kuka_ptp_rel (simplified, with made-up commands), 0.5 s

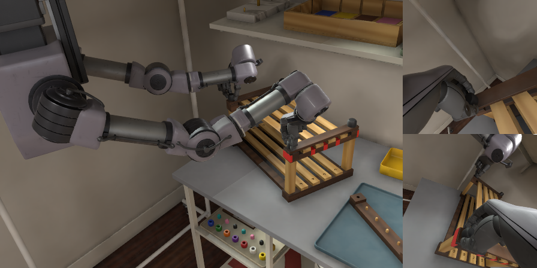R joints 56 2 54 38 -101 -72, 659 -186 232, 1 0 -100, 16 99 0, 22, tips 17 27 124, 22 64 125, 5 66 125, -12 42 56, -28 39 52. L joints 62 -15 27 -41 -105 111, 653 213 232, 1 0 -100, 21 -98 0, 24, tips 14 -27 125, 22 -65 126, 5 -66 125, -12 -42 57, -28 -40 52. Torso joints 688. Base. Camera 86 -1014 924, 27 80 -54, 92 -38 -11

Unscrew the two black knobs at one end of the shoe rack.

R: PTP_REL {A1 -11.59, A2 -2.58, A3 20.78, A4 -11.76, A5 8.18, A6 29.64}
R: GRIP(31.2)
R: SET_thumb({thumb_x 0.1, thumb_y -5.3, thumb_z 0.4})
R: SET_index({index_x 0.1, index_y 4.7, index_z 0.2})
R: SET_middle({middle_x 0.0, middle_y 4.4, middle_z 0.2})
L: PTP_REL {A1 -15.24, A2 -1.40, A3 28.90, A4 -6.49, A5 9.76, A6 -36.70}
L: GRIP(33.9)
L: SET_thumb({thumb_x 0.0, thumb_y 5.1, thumb_z 0.1})
L: SET_index({index_x 1.2, index_y -6.4, index_z 0.2})
L: SET_middle({middle_x 0.0, middle_y -6.3, middle_z 0.4})
L: SET_ring({ring_x 0.0, ring_y 1.4, ring_z 2.6})
L: SET_little({little_x 0.1, little_y 1.4, little_z 2.6})
